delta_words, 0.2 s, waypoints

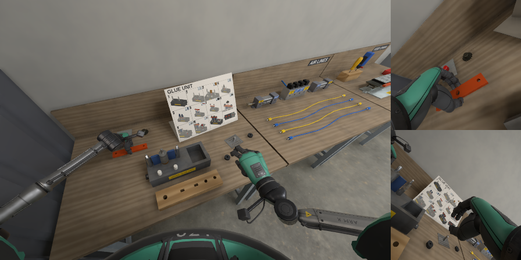R 157 473 288, -13 71 69, -33 -69 64, 19, tips 15 30 124, 24 64 125, 6 64 125, -10 40 66, -22 39 59. L -328 591 414, -1 100 0, 38 0 -92, 25, tips 15 -25 124, 24 -64 126, 6 -65 125, -10 -41 57, -21 -39 52. Base. Head -2 47. Camera 657, 0 74 68, 100 0 0

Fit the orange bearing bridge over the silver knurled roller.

R right 0 open 1r500500500l500499500 L right 32 up 92 near 12 cw 1 close 14t502481495i498510497m500508497r499497499l500499499 B500500500
